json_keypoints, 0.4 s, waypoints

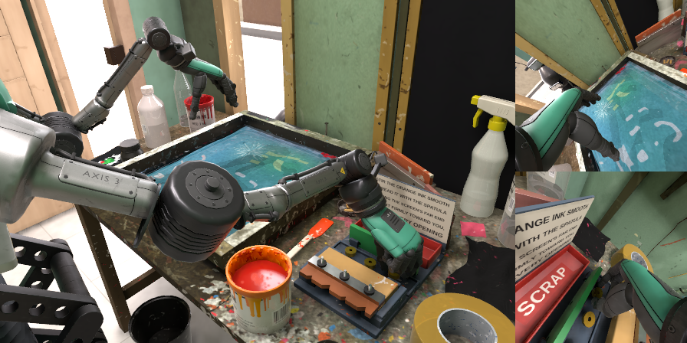R 628 -380 33, 0 2 -100, 27 -96 -2, 12, tips 15 28 125, 15 65 125, 6 45 63, -10 43 56, -22 41 51. L 556 125 234, 0 0 -100, -100 0 0, 96, tips 15 12 123, 21 -106 124, 4 -106 125, -13 -107 122, -28 -104 102. Base. Camera 118 -705 597, 48 72 -51, 81 -58 -7
{"right": {"points": [628.1, -381.9, 153.1, 623.2, -364.4, 33.4, 631.8, -395.6, 32.8], "thumb": [14.9, 28.0, 124.6], "index": [15.3, 65.3, 124.8], "middle": [5.9, 45.3, 62.8], "ring": [-9.9, 43.1, 55.9], "little": [-21.9, 41.5, 51.0]}, "left": {"points": [555.9, 125.1, 354.1, 497.7, 125.1, 234.2, 613.7, 125.2, 233.9], "thumb": [15.0, 12.0, 123.1], "index": [21.1, -105.7, 124.2], "middle": [4.0, -106.2, 125.3], "ring": [-12.6, -106.9, 121.5], "little": [-28.1, -104.4, 102.2]}, "base": [0.0, 0.0, 0.000]}

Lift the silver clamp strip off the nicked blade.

{"right": {"points": [616.3, -383.5, 193.8, 607.2, -364.7, 74.0, 625.2, -398.5, 73.5], "thumb": [14.9, 23.0, 124.6], "index": [15.4, 69.2, 124.8], "middle": [5.9, 44.3, 68.8], "ring": [-9.9, 39.0, 61.6], "little": [-21.0, 39.5, 57.4]}, "left": {"points": [555.7, 124.8, 354.1, 497.5, 124.9, 234.2, 613.5, 124.9, 234.1]}, "base": [0.1, 0.0, 0.000]}
